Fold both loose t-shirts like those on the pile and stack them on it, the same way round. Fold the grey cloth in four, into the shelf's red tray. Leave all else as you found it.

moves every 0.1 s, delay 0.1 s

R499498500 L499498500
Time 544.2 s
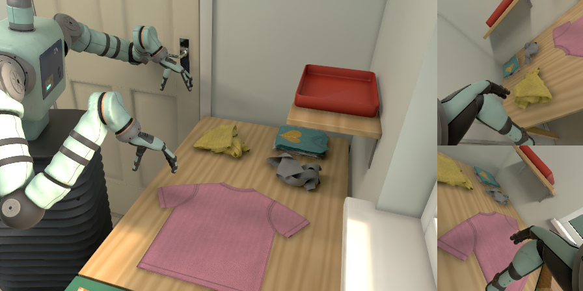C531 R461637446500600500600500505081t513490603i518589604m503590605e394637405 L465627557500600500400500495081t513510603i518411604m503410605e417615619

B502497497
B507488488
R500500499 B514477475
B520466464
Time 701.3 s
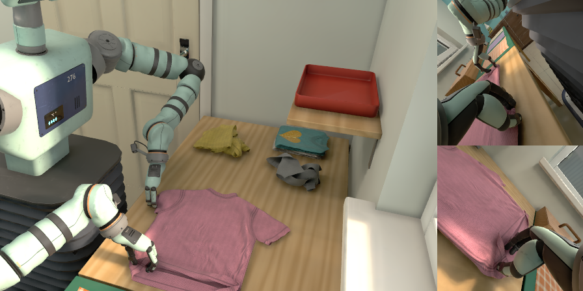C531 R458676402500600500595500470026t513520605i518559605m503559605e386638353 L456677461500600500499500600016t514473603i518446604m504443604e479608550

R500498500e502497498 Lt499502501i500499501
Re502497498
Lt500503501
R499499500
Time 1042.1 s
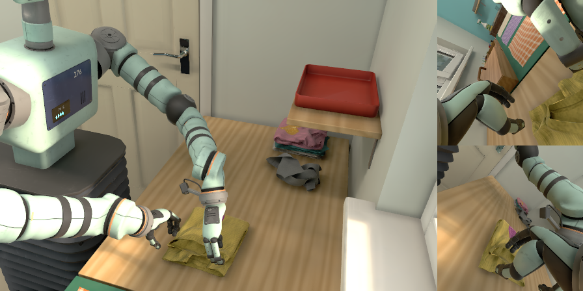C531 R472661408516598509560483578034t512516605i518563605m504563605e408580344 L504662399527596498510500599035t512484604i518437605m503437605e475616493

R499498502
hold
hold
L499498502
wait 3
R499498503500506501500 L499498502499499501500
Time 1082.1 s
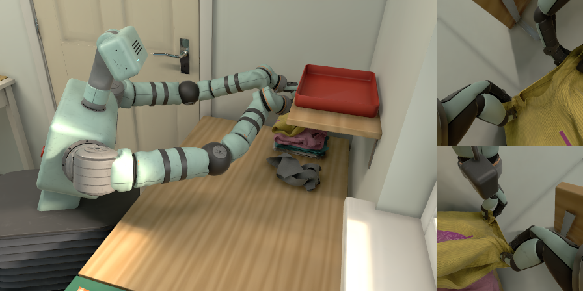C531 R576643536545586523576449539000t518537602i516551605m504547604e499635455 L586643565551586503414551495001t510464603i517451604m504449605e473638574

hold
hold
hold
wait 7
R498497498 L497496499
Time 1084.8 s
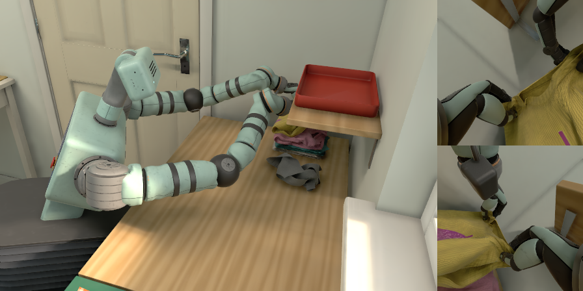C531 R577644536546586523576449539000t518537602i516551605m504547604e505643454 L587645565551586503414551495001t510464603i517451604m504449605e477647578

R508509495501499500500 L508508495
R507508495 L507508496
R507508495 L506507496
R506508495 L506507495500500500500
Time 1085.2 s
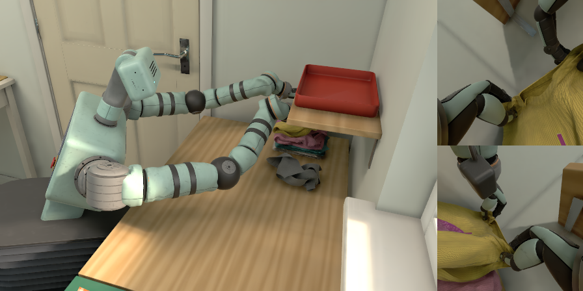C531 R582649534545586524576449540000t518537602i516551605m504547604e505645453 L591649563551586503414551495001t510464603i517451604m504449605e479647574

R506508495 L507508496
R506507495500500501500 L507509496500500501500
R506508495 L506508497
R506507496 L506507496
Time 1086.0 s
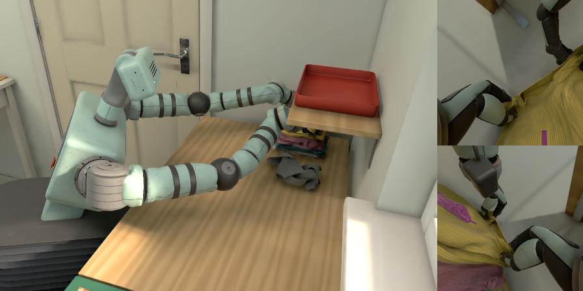C531 R588657531544586524577450540000t518537602i516551605m504547604e505646454 L598656561550587503414550495001t510464603i517451604m504449605e483645566

hold
hold
hold
L496498499
R498498499
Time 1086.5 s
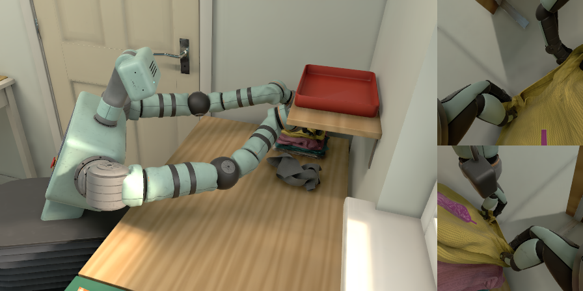C531 R588656531544587523577450540000t518537602i516551605m504547604e505645454 L597656561550587503414550495001t510464603i517451604m504449605e483645566

hold
hold
hold
R499498499t497510496i501488496m500498499 L498498499t505488495i500509497m499506498
R500498499t497509496i501489496 L499497499500500499500t504490496i501508497
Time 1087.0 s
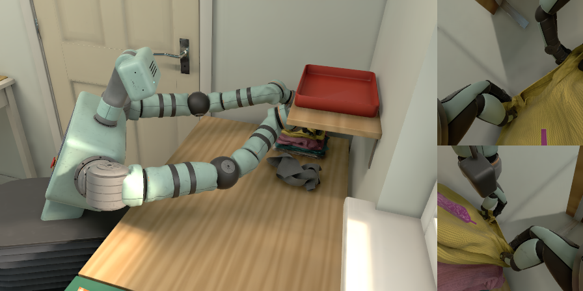C531 R588656531544587523577450540000t518537602i516551605m504547604e505645455 L597656561550587503414550495001t510464603i517451604m504449605e483645566

R501498500t496504499i502492498m500500499 L500497498500500498500t504494498i501505498m500504498
R501497500t495496501i502497499m500503501 L501498498500500497500t503503501i500501500m500501500
R500497500t495488502i501504500m500507501 L500498499500500497500t503511502i500494501m500496500
R500497500t495491502i500502500m500504501 L500497498500500498500t502509502i500496501m500498500
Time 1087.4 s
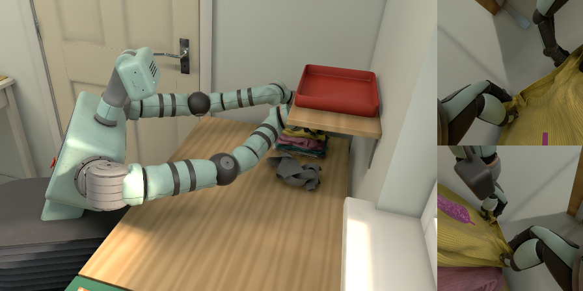C531 R589656532544587523577451540004t516533603i518550605m503550604e504643456 L599656561553585503415553495003t511466603i518451605m504449605e483645565

R501498499t496486501i500509500m500508501 L500497498500500498500t501514501i500491501m500493500
R501498499t499495500i500503500m500502500 L500497498500500497500t500504500i500498500m500499500
R501497498501500499500t500494500i500506500m500505500 L501498498501500497500t500506500i500494500m500494500
R502497497t500499500i500501500m500501500 L501497497501500496500t500501500i500499500m500499500
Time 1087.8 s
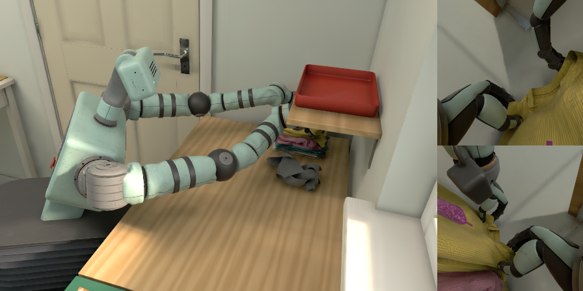C531 R591656533544587524577450540021t512522604i518556605m503556605e503641459 L600655561556583503417556495020t513478605i518444606m503445605e484645564

R503497495501500499500t500497500i500503500m500504500 L501496496500500496500t500503500i500496500m500496500
R502497495m500502500 L501496497500500496500i500499500m500499500
R502498495500500499500i500502500m500503500 L501497497500500496500t500502500i500498500m500497500
R502497496500500498500t500498500i500502500 L501497496500500496500
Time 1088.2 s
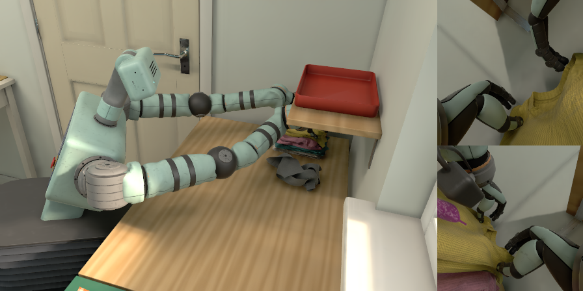C531 R593655531545586524576449540027t512519604i518559605m503559605e503640459 L603655560561580503421561495026t512480605i518441606m503441605e484644562

R502497496 L501497497501500496500t500502500i500498500
R501496495501500499500 L500496497501500496500
R498492496 L497491497500500498500
R495487498 L494486498500500501500
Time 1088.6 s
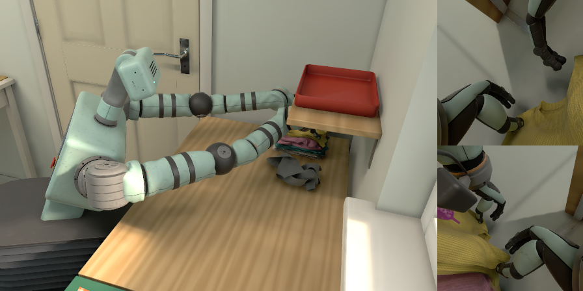C531 R596654531546585525575447539030t512518604i518561605m503561605e502638461 L605654560565576504424565496029t512482605i518439606m503440605e485643559

R494484498 L492483499500500502500
R493484498 L491483499500500502500
R493485498 L492483499500500502500
R494487498 L493485499500500502500
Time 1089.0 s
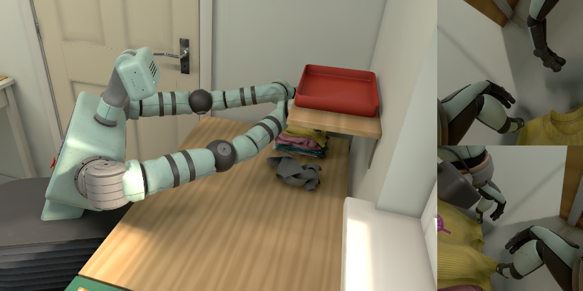C531 R595648531547585525575447539030t512518604i518561605m503561605e502636461 L604647560563578504422563496030t512482605i518439606m503440605e485640560

R495491498 L494490499
hold
hold
L496499498
hold
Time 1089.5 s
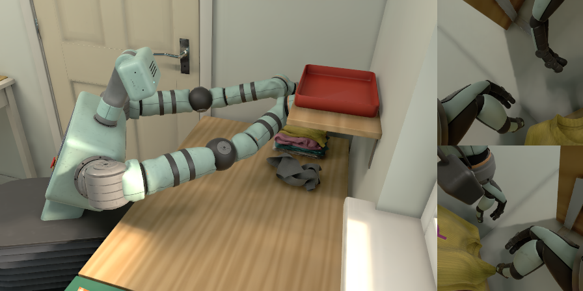C531 R594645531546585525575447539030t512518604i518561605m503561605e503634461 L603644560561579504421561496030t512482605i518439606m503440605e485638560

hold
hold
L495498498
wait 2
R495498498 L494498499
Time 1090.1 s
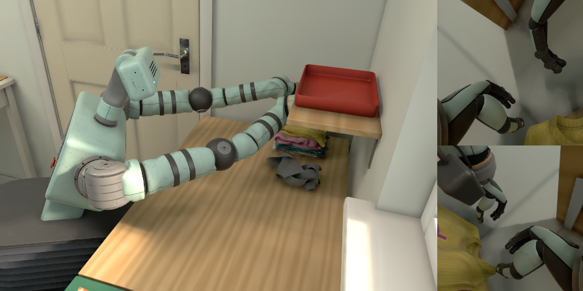C531 R594645531547585525575447539030t512518604i518561605m503561605e503634461 L603644560561579504421562496030t512482605i518439606m503440605e485638560

R488495499 L488493500499500502500
R480491500 L481489502499500504500
R477490500 L478487503500500505500
R477490500 L477486503500500505500
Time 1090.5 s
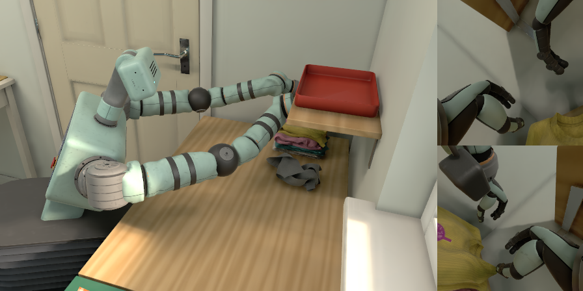C531 R590644531547585525575447539030t512518604i518561605m503561605e504637457 L599642560559581503419559495030t512482605i518439606m503440605e483641565

R475490498499500502500e503505489 L475488501500500505500
R472491496498500504500 L473490498500500505500
R470491494498500504500 L471491497500500506500e493501515
R470491494498500504500 L471490497499500507500
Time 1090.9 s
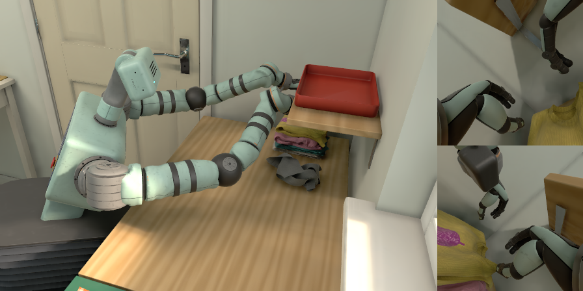C531 R580640531545586524576449540030t512518604i518561605m503561605e507641451 L588638561553585503415553495030t512482605i518439606m503440605e480644574

R470491495498500505500 L471490498499500507500
R470492495498500505500 L472491497500500506500
R468492490497500504500 L472493493500500506500
R466493484497500504500 L472495489499500506500
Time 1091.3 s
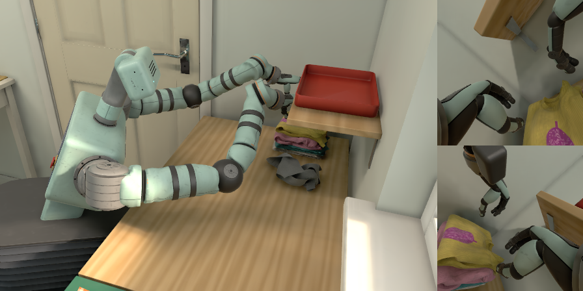C531 R566637529540589521579455541030t512518604i518561605m503561605e507643448 L576634560545589503411545495030t512482605i518439606m503440605e476644580

R465494481498500505500e503506488 L473496487499501505500
R464494481498500505500 L473497487500501505500
R464494482497500505500 L472497487500500505500
R464494482497500505500 L472496487499500505500
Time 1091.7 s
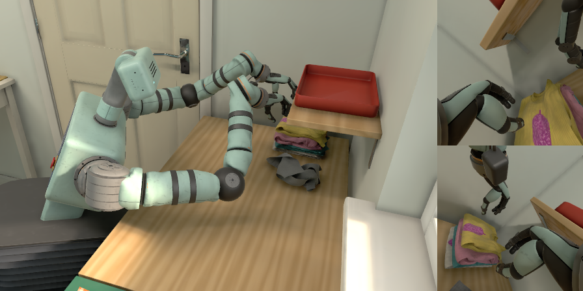C531 R551635521535592518582461542030t512518604i518561605m503561605e508647443 L564633555538592502408538495030t512482605i518439606m503440605e474645584

R464494482498500505500 L472496487499500505500
R467495483498500505500 L475496488500500505500
R480496489 L485497492
hold
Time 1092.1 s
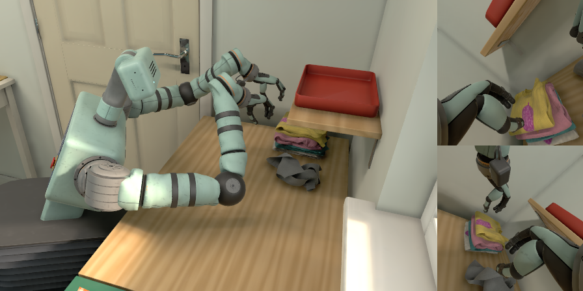C531 R536633513529594516584467543030t512518604i518561605m503561605e509648440 L552633550532595502405532494030t512482605i518439606m503440605e472644587

R498499500 L499499499
R498499500499499501500
hold
hold
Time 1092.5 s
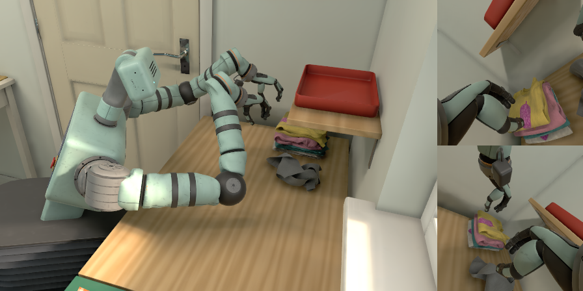C531 R534633512527595515584469544030t512518604i518561605m503561605e509647440 L551633549531595502405531494030t512482605i518439606m503440605e472643587

R499498499
hold
L500498499
L501498499
L501498499
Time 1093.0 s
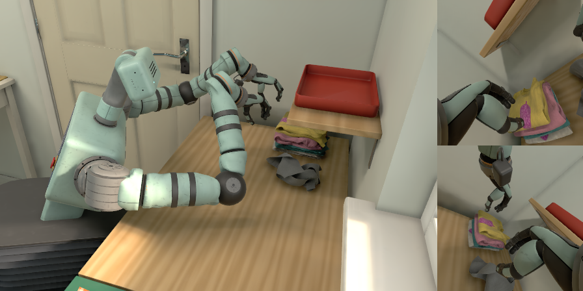C531 R535633512527595515584469544030t512518604i518561605m503561605e509647440 L551633549531595502405531494030t512482605i518439606m503440605e472643587

hold
hold
hold
R495498492500501500500 L500506493500507502500
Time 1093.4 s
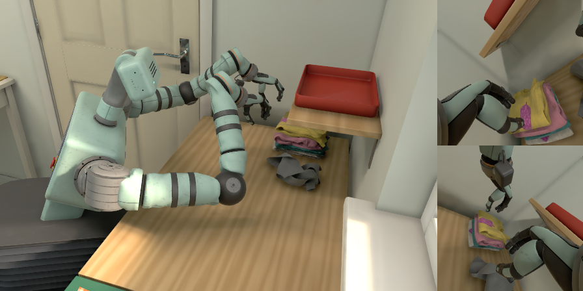C531 R535633512527595515584469544030t512518604i518561605m503561605e509647440 L551633549531595502405531494030t512482605i518439606m503440605e472643587

R491498484500502501500 L501514487500514503500i500501500
R490499481 L501516484501516503500
R490498481499502501500 L501516484501516503500t500499500m500501500
R490498481499502501500 L502516484500516503500
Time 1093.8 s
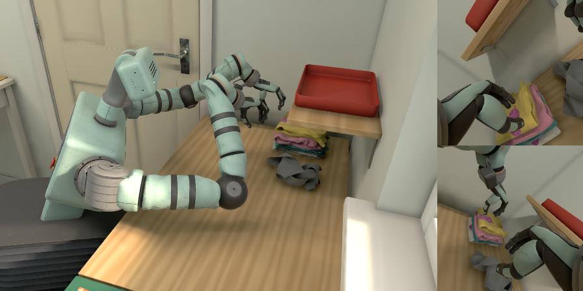C531 R531633506527595514585470543030t512518604i518561605m503561605e510646435 L552639544526596497405527514030t512482605i518440606m503440605e472647586

R490498482499502502500e501492480 L502516485500516503500
R490498482e501491479 L501516485501517503500
R489498481500502501500 L501516485501517503500
R490498481500503501500e499489477 L504518486501515503500
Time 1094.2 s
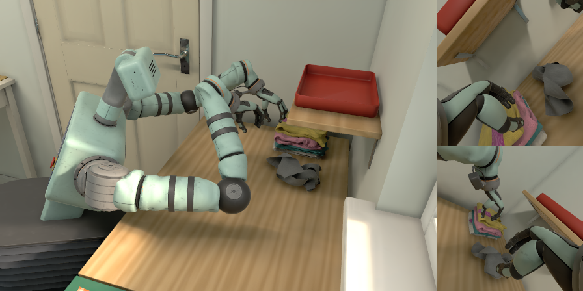C531 R527633498525596512587472540030t512518604i518561605m503561605e510642426 L553647537520598492410522538028t512481605i518440606m503440605e473651583

R490497480499503501500e498483474 L505519488501513503500
R489498479499503502500 L505519489502513502500
R489498480499503502500 L505519489502513502500
R489498480499503502500 L505518489502513502500
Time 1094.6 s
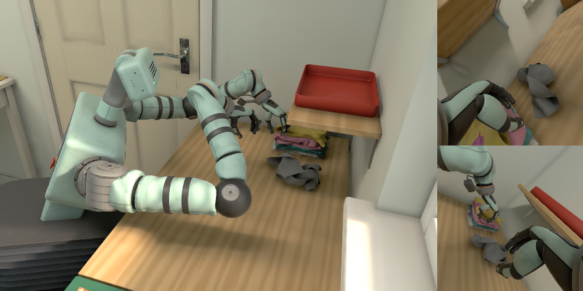C531 R523633489524596510589474536030t512518604i518561605m503561605e510634415 L556656532514599490420517557028t512481605i518440606m503440605e476655578

R489498480500503501500 L505519489502513502500
R489498480500503501500 L505519489501513502500
R490498481499503502500 L505517490501513502500
R494498489499502501500 L502510494501508501500
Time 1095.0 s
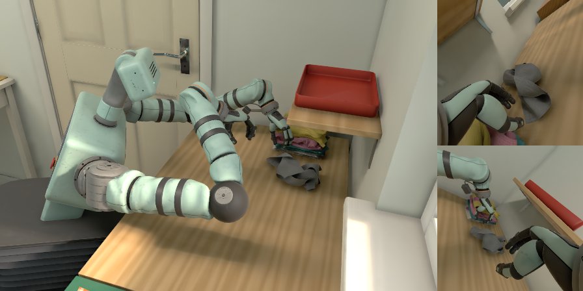C531 R519633480523597509591475532030t512518604i518561605m503561605e507629405 L559666527508599490433513573028t512481605i518440606m503440605e478657572

hold
R498498500
L499498501
L499499500
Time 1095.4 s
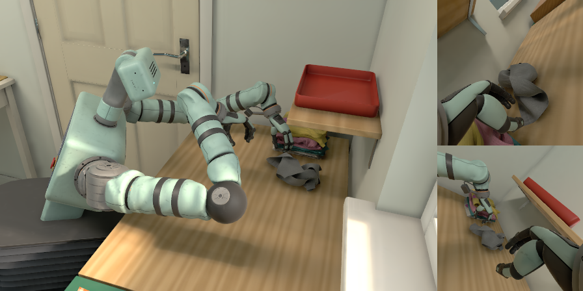C531 R518633478523597508592476531030t512518604i518561605m503561605e506627402 L559668526508599490436512576028t512481605i518440606m503440605e479657570

L499504500501500501500
L498509500502500501500
L498512500502500501500
L498512500
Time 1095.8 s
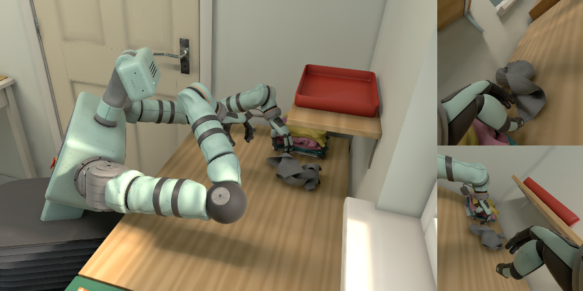C531 R518633478523597508592476531030t512518604i518561605m503561605e505627402 L559671526506599492436510576028t512481605i518440606m503440605e479657569

L499510500501500501500
L499508500
L498506500
L498506500
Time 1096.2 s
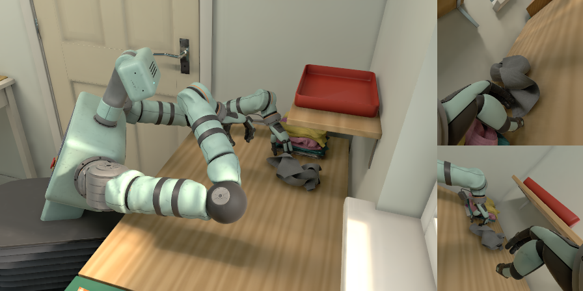C531 R518633478523597508592476531030t512518604i518561605m503561605e506627402 L559676526505600493436508576028t512481605i518440606m503440605e479660569

hold
L499502500
hold
Lt501498500i500502500m500502500
Lt501496499i500504499
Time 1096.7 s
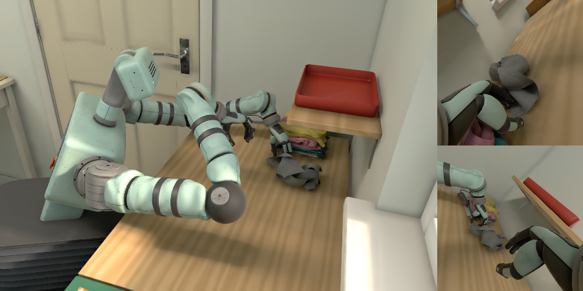C531 R518633478523597508592476531030t512518604i518561605m503561605e506627402 L559677526505600494436508576028t512481604i518440606m503440605e479660569

Lt501490498i500507498m500503499
L499502500t502483496i500511497m500505498
Lt502480494i499512497m500506498
Lt502484495i499510497m500506498
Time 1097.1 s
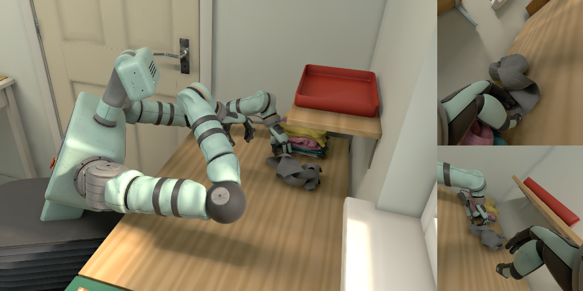C531 R518633478523597508592476531030t512518604i518561605m503561605e506627402 L559678526505600494436508576011t513471602i518449603m503445604e479661569

Lt500494499i500504500m500503500
Lt499514505i501491503m500497502
Li501491503
Lt499511503m500498501
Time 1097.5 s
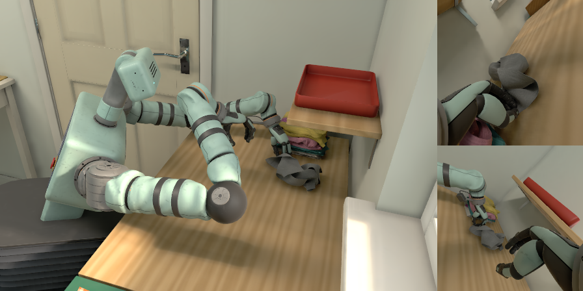C531 R518633478523597508592476531030t512518604i518561605m503561605e506627402 L559678526505600493436508576005t514466602i518450604m503447604e478661569

Lt499508502i500497501m500500501
Lt499503501i500502500m500502500
Lt500499500i500503499m500501500
Lt501491498i499508498m500503499
Lt501484495i499512496m500505498
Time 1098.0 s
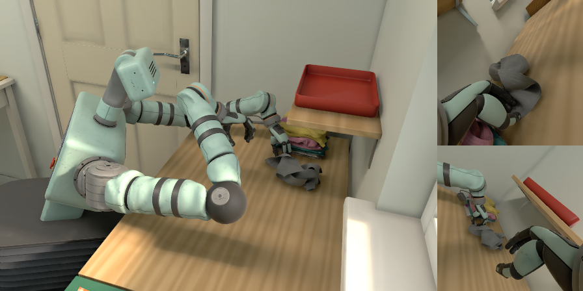C531 R518633478523597508592476531030t512518604i518561605m503561605e506627402 L559677526505600493436508576012t513471603i518447605m503447605e478661569

Lt501484494i499511496m500505498
Lt501488495i500508497m500505498
Lt501491496i500507497
Lt502491496i500508497m500503499
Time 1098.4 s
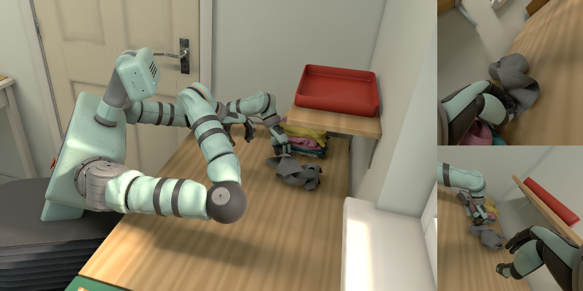C531 R518633478523597508592476531030t512518604i518561605m503561605e506627402 L559678526505600494436508576000t513461600i517454603m503452603e478661569

Lt500509504i500499502m500500502
Lt500504502i500499501m500497502
Lt500508504i500497502
L499500500t500501501i500499500m500499501
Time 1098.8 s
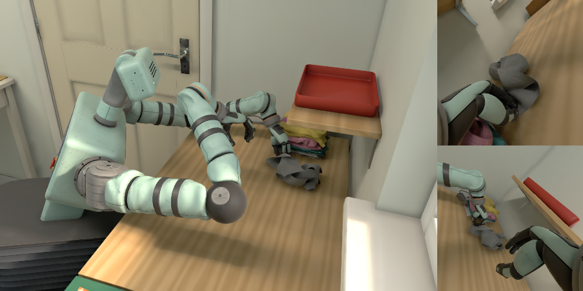C531 R518633478523597508592476531030t512518604i518561605m503561605e506627402 L559678526505600493436508576000t513464602i518454604m503452604e478661569

Lt501494498i500504498m500503499
Lt502489495i499509496m500505498
Lt502488495m500505498
Lt502488494i499509496m500504498
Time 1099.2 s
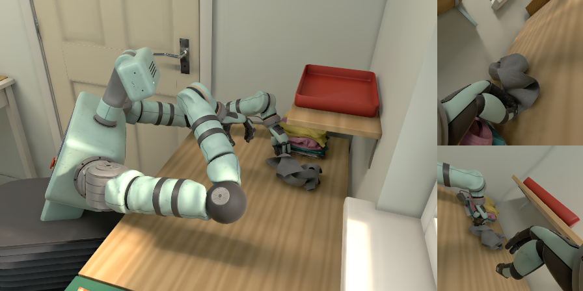C531 R518633478523597508592476531030t512518604i518561605m503561605e506627402 L559678526505600493436508576000t513461602i517455604m503454603e478661569

Lt503488494i500510496
Li500510496
hold
Lt501505504i500500502m500501503
hold
Lt501502503i500501502m500502502
Lt501498501i500505500m500505500
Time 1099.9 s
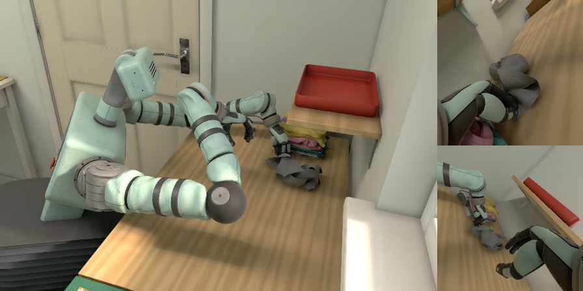C531 R518633478523597508592476531030t512518604i518561605m503561605e506627402 L559677526505600493436508576000t512462604i518455605m503456605e478661569

Lt501497500i500507498m500506500
Lt501496499i499505498m500502499
Lt502487495i498512495m501505497
Lt503478491i497516493m501507496
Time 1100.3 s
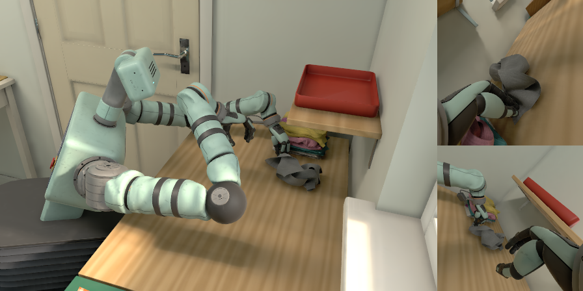C531 R518633478523597508592476531030t512518604i518561605m503561605e506627402 L559677526505600493436509576000t512462605i519457606m503459606e478661569

R499496501e498496497 L499503501t503476490i497518492m501509496
R498491500e490477489 L499503500m501508496e497496495
R497487500e485467486 L499503500t504479490e495492493
R497484500e484467488 Lt504479490m501507497e494489490
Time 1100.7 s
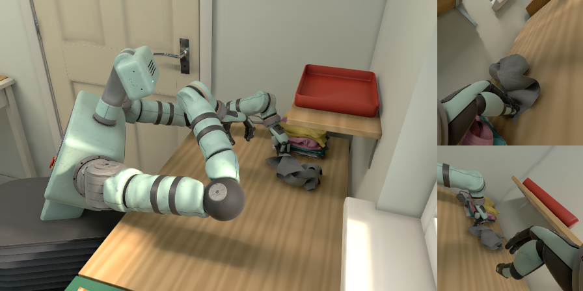C531 R518631478523597508592476531030t512518604i518561605m503561605e503621400 L559677526505600493436508576000t511458604i519460605m503461604e478660568

R498482500e485468490 Le493485488
R499481500501500499500e486470493 Le492481486
R500481500e487472495 Li497515492e492478485
R500482500500500500500e489474496 Le493477484
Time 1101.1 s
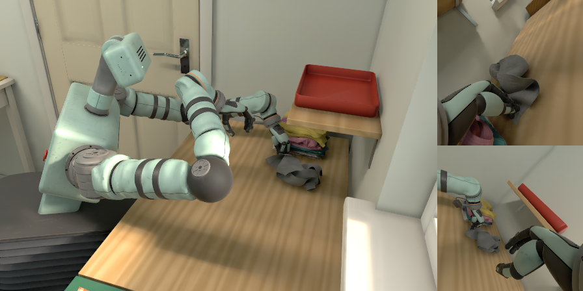C531 R518624478524597508592475531030t512518604i518561605m503561605e496605395 L559677526505600493436508576000t511456603i519460605m502462604e475653565

R499506501e504510501 L498499500t504481491e501498496
R498513501e512527505 Le507518507
L502501500
Li498515493
